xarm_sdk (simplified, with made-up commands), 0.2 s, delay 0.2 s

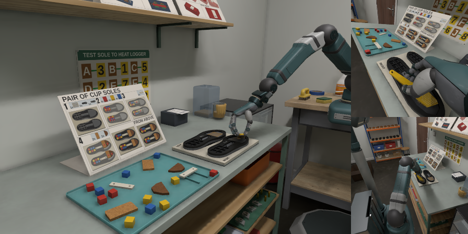R 385 611 81, -24 37 -90, 88 47 -4, 16, tips 14 32 124, 24 62 125, 6 63 124. Base. Camera -62 1590 422, 62 -75 -25, -77 -64 0
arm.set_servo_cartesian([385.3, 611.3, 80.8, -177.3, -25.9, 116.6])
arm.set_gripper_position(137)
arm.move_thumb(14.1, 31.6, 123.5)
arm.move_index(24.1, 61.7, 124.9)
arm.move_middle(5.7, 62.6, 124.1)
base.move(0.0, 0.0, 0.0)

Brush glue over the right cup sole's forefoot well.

arm.set_servo_cartesian([377.8, 644.9, 79.0, -177.1, -25.8, 118.2])
arm.set_gripper_position(7)
arm.move_thumb(15.2, 46.6, 119.6)
arm.move_index(23.3, 57.6, 123.9)
arm.move_middle(5.7, 53.5, 121.2)
base.move(0.1, 0.0, 0.0)
